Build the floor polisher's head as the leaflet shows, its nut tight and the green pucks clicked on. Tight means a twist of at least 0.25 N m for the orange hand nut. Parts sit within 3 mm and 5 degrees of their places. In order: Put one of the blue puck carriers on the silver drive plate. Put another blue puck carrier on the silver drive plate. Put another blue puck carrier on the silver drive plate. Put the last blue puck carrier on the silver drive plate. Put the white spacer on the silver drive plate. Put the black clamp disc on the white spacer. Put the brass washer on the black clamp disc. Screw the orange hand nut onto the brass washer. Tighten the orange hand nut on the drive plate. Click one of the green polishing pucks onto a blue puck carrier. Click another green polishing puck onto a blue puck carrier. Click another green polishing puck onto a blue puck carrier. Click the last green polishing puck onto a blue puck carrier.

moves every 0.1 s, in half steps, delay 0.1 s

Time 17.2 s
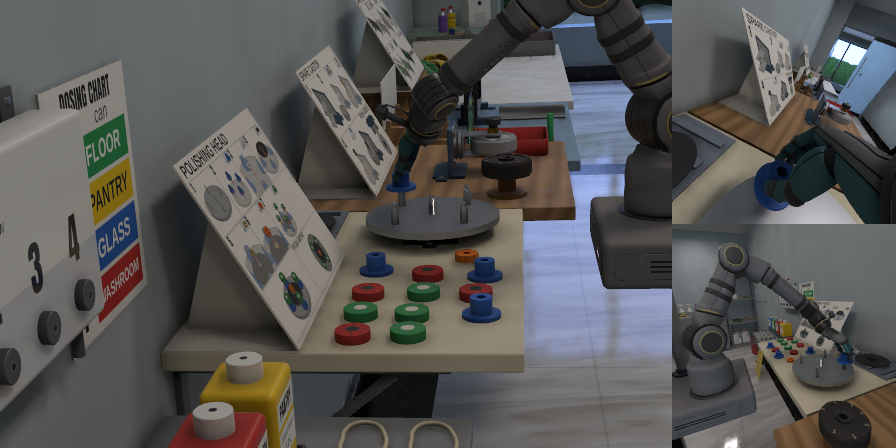C516 R521623753460591513521496598023t513522604i518557605m503559605e599538704

R500512500
R500512500
R498512501
R499514503
R499514503
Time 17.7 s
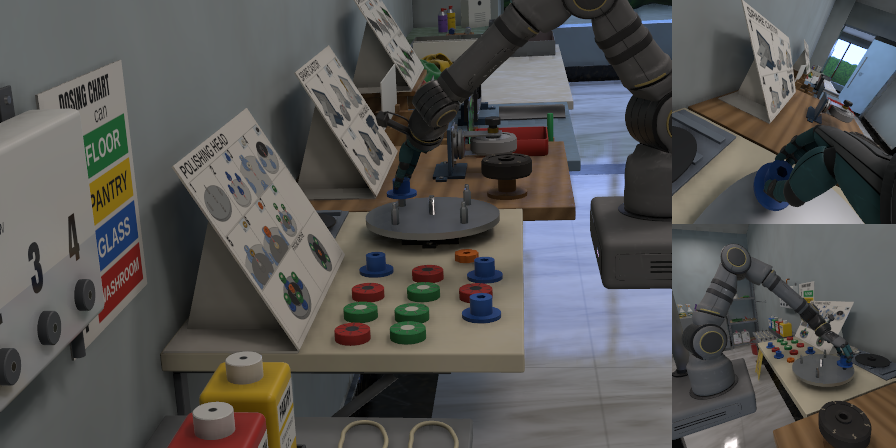C516 R521626753460591512521496598023t513522604i518557605m503559605e597539703

R501512502
R501512502
R500514500
R500514500
R500514500
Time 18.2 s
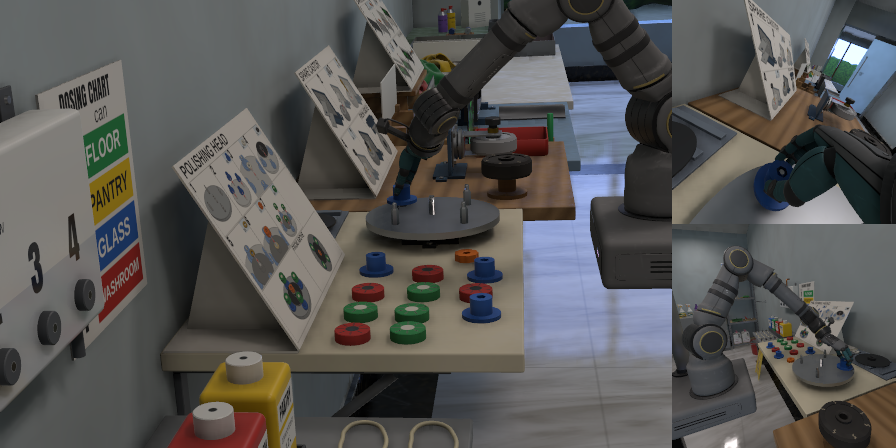C516 R521629753460591512521496598023t513522604i518557605m503559605e596540703

R501510502
hold
hold
Rt500515496i499491497m501493497
R498498501t500505499i500497499m500498499
R498490501t500499500i500501500m500501500
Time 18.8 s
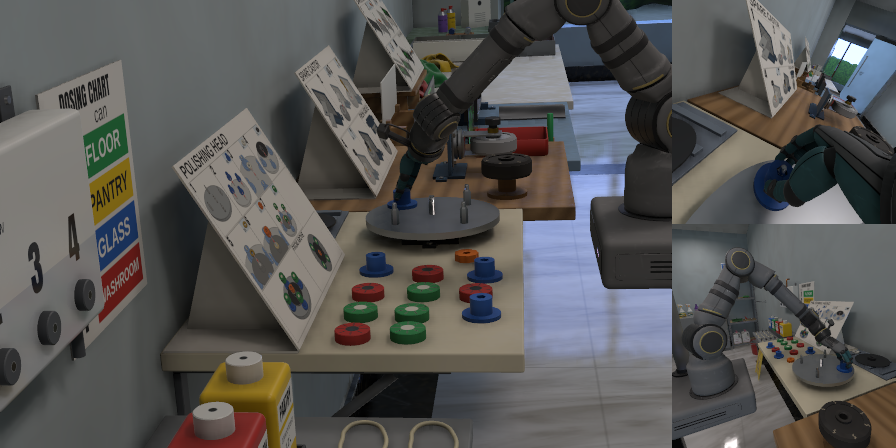C516 R522630753460591512521496598024t513521604i518557605m503559605e595541703

R502482499t500499500i500501500m500501500
R506468490t500499500i500502500m500502500
R513456479t500498500i500502500m500502500
R526450453499496503500t500494500i500505500m500505500
R539454432499492503500t500489500i500511500m500510499
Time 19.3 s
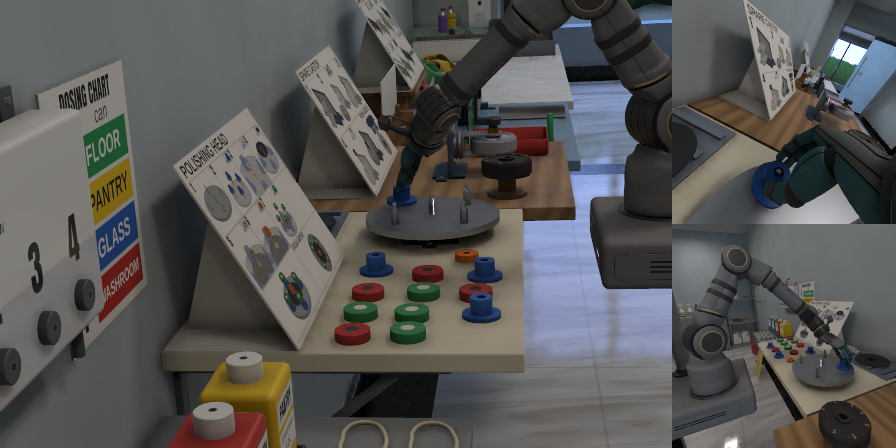C516 R524623749460591512521496598032t512517604i518561605m503563605e602537703

R550464414499488503500t500485500i500515500m501515500
R553474403499486503500t500486500i500513500
R556484397500486504500t500491500
R558490396499484505500
R558496396499482505500
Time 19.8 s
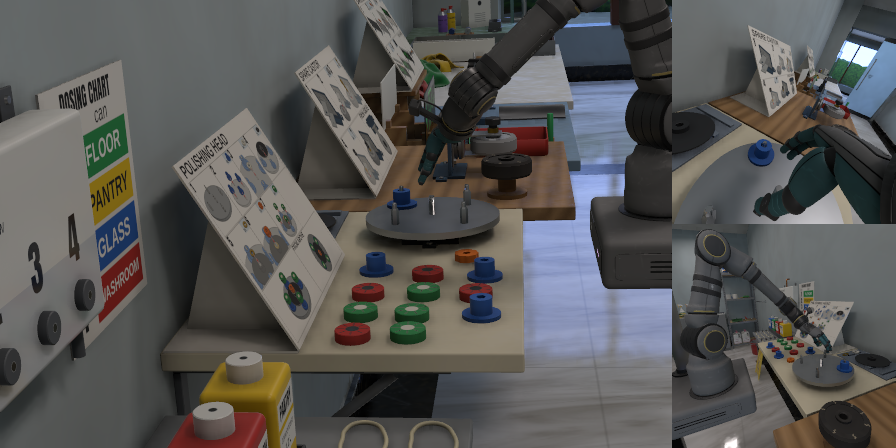C516 R536617726455589507510497599064t512501605i518577605m504578605e618531706

R558500396498482504500i500501500
R557504394498482504500
R557506394498482504500
R556510392498482504500
R554512393498482504500
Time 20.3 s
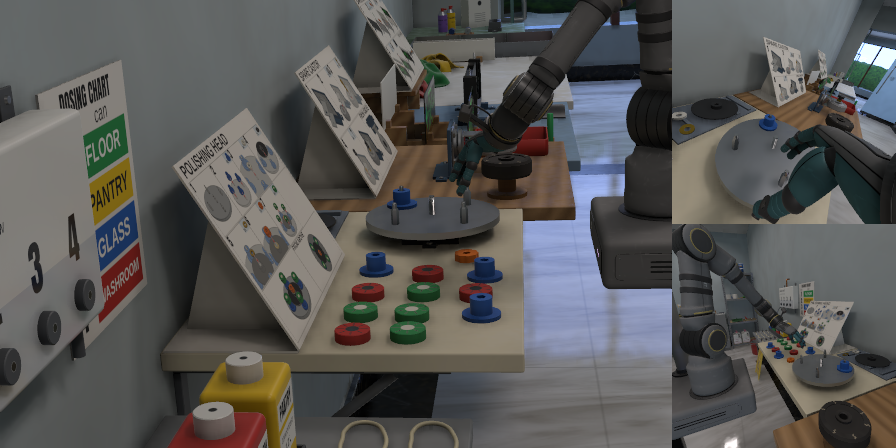C516 R547617704451587500497498600065t512500605i518578605m504578605e626529708

R552516394498484504500
R549522396498486504500
R541526406497488502500
R531528418498490501500
R519530436498492501500
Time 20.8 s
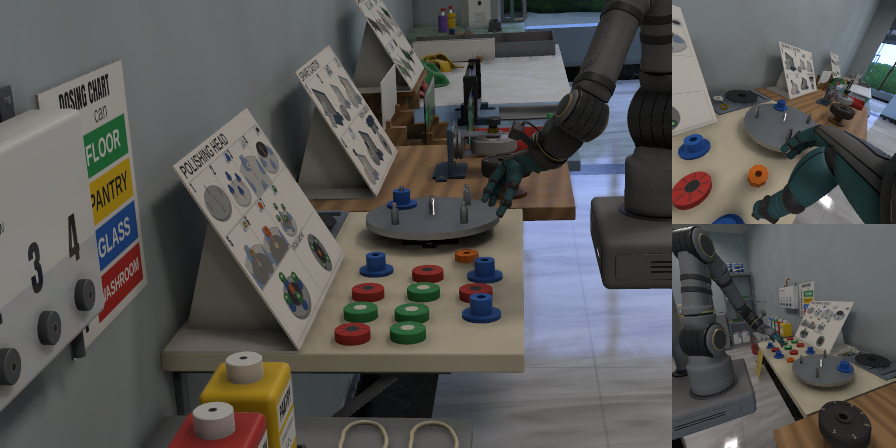C516 R559622678448585493485499599065t512500605i518578605m504578605e624530701

R508532454
R500528475
R496520489
R496510498
R496504500
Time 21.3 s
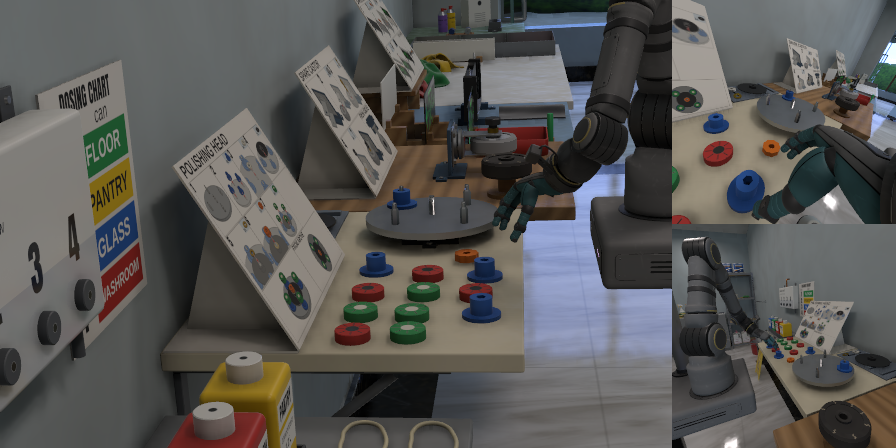C516 R559628672448585492483499599065t512500605i518578605m504578605e620532694

hold
hold
R499500503
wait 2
R491506500t500505500i500495500m500495500
R480516497t500510500
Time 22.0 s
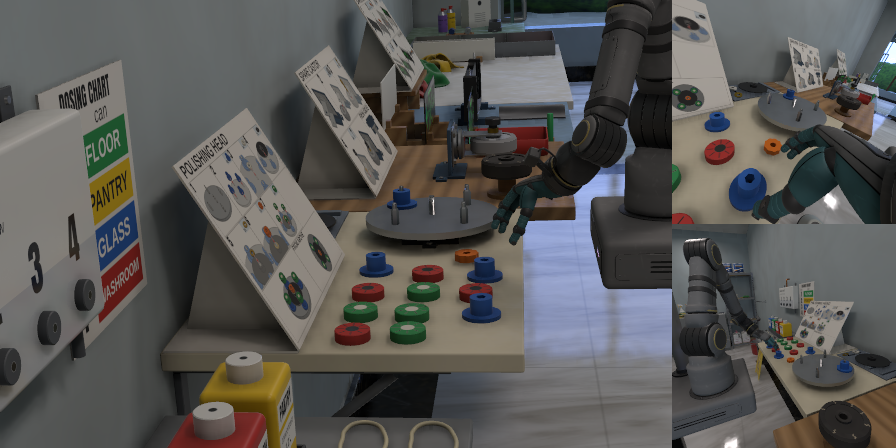C516 R559628672448585492483499599065t512500605i518578605m504578605e619532694

R465530495t500504500i500495500m500495500e478514466
R459540493t500504500i500495500m500495500
R462544494t501500500i500499500m500498500
R473540497497498499500t500505500i500497500m500499500
R484530500t500501500m500498500
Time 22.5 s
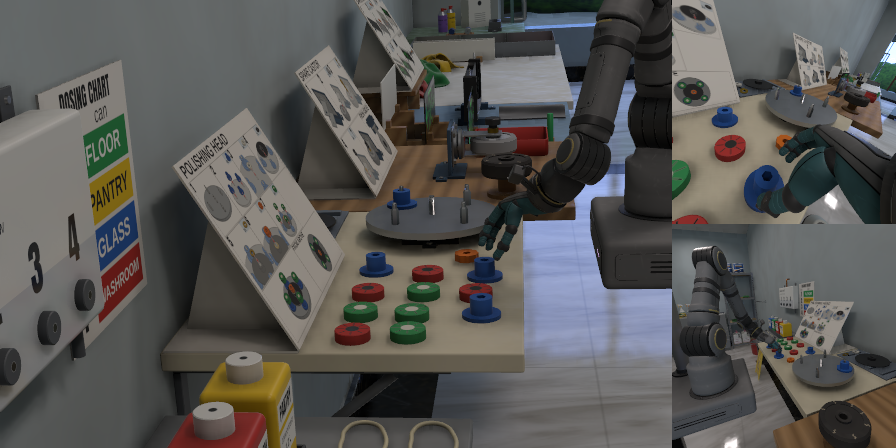C516 R552636670449585492483499599051t513507605i518571605m504571605e613537686

R492520502t500503500i500497500
Rt501510499i500492499m500495499
R498504501t500502500i500498500m500499500
Rt500498500i500501500
hold
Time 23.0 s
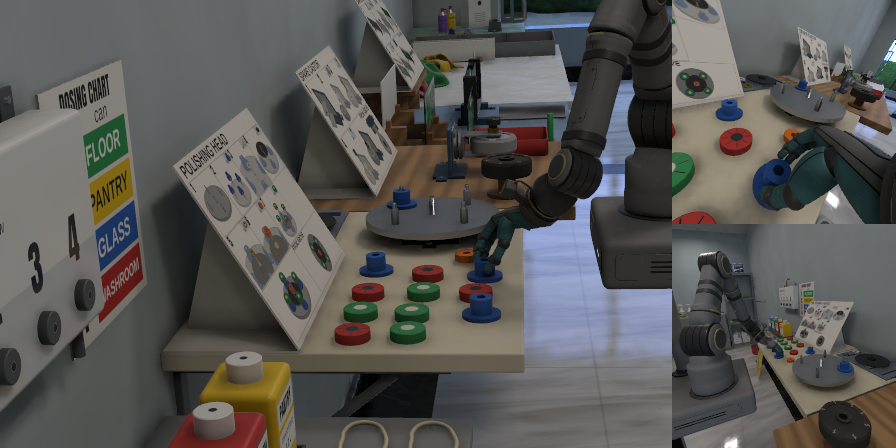C516 R550640670449585491483500598041t513513605i518566605m504568605e611538684

Ri500502500
Rt500503500i500497500m500497500
Rt500509500i500491500m500491500
Rt500512500i500488500m500488500
Rt500508500i500492500
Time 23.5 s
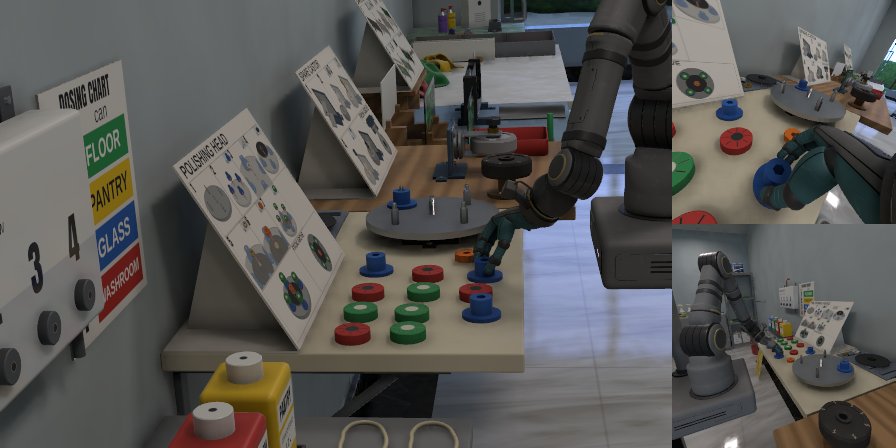C516 R550640670449585491483500598030t513518605i518560605m504561606e611538684

Rt500505499i500497499m500499499
Rt501512497i499494498m500498498
Rt502520494i499489497m500496498
Rm500495498
R499498503t501519494i500486496m500493498
